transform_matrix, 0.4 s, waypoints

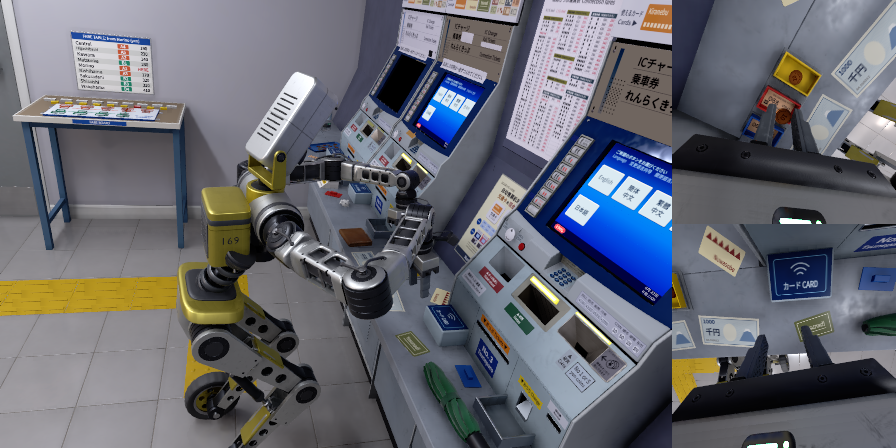R 374 -320 132, 21 0 -98, 0 -100 0, 47. L 502 -28 84, 3 -21 -98, -99 -16 0, 23. Base. Camera -252 -1137 778, 37 82 -44, 93 -36 11
right matrix: 0.979 0.000 0.205 0.374 -0.001 -1.000 0.002 -0.320 0.205 -0.002 -0.979 0.132; gripper: 0.047
left matrix: 0.157 -0.987 0.030 0.502 -0.965 -0.160 -0.207 -0.028 0.209 0.003 -0.978 0.084; gripper: 0.023
base: 0.000 0.000 0.000

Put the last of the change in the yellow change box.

right matrix: 0.978 0.006 0.209 0.374 0.004 -1.000 0.006 -0.320 0.209 -0.005 -0.978 0.133
left matrix: -0.111 -0.994 -0.023 0.496 -0.971 0.113 -0.212 -0.082 0.214 -0.001 -0.977 0.070; gripper: 0.021
